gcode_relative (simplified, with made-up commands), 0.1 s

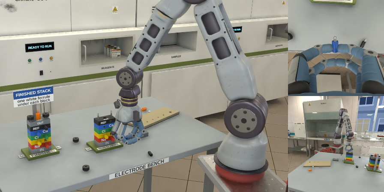R 613 -233 77, 0 0 -100, -92 -40 0, 6, tips 19 -12 130, 18 10 130, -18 6 129, -18 -6 129. Base. Camera 900 1036 699, -24 -91 -32, -97 25 3

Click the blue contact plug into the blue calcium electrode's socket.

G91 G1 X11.9 Y-15.4 Z1.6 A0.1 B0.0 C-0.6 S0.0
